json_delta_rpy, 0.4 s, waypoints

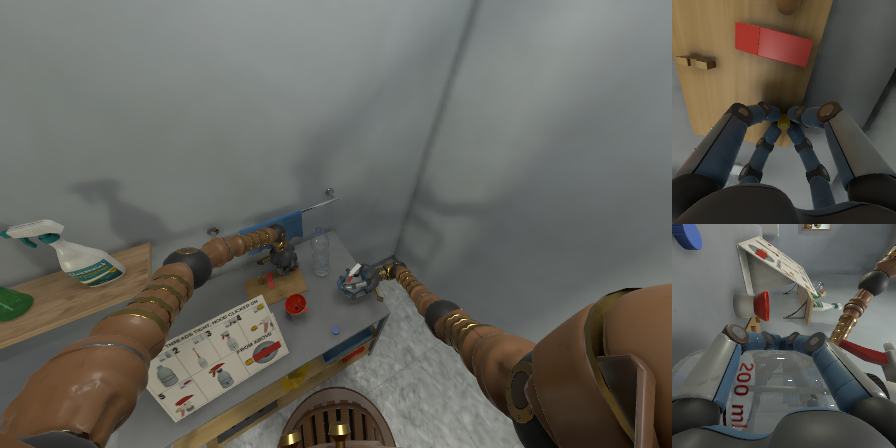R 580 -96 132, -15 99 1, 70 9 71, 4, tips 0 -18 174, 5 -4 173, -5 5 173, -19 2 171. L 766 152 26, 0 0 -100, 33 94 0, 22, tips 0 21 179, 21 0 179, 0 -20 179, -21 0 179. Base. Camera 118 -12 1038, 67 -9 -74, -14 -99 0

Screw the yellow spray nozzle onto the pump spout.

{"right": {"position": {"x": 0.7, "y": 0.2, "z": -0.1}, "rotation": {"roll": -0.2, "pitch": 0.0, "yaw": 0.0}, "grip": 0.00, "thumb": {"thumb_x": 0.0, "thumb_y": 10.1, "thumb_z": -5.4}, "index": {"index_x": -17.6, "index_y": 4.1, "index_z": -12.1}, "middle": {"middle_x": 5.3, "middle_y": -18.5, "middle_z": -13.0}, "ring": {"ring_x": 10.5, "ring_y": -1.3, "ring_z": -5.0}}, "left": {"position": {"x": -0.2, "y": -0.4, "z": -0.8}, "rotation": {"roll": -0.1, "pitch": 0.0, "yaw": 0.0}, "grip": 0.00, "thumb": {"thumb_x": 0.0, "thumb_y": -2.7, "thumb_z": -0.7}, "index": {"index_x": -3.8, "index_y": 0.1, "index_z": 0.4}, "middle": {"middle_x": 0.0, "middle_y": 3.7, "middle_z": 0.4}, "ring": {"ring_x": 6.4, "ring_y": 0.0, "ring_z": -0.1}}, "base": {"forward": 0.1, "left": -0.1, "turn_left": 0.0}}
